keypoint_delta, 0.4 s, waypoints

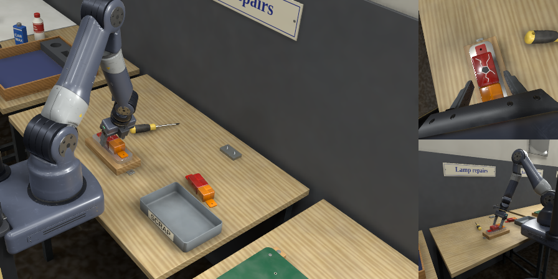R -261 1059 1477, -27 91 33, 77 0 64, 70. Base. Camera 1136, 4 57 82, 100 -8 0

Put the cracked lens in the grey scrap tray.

R495515506501500499501499499 B500500500
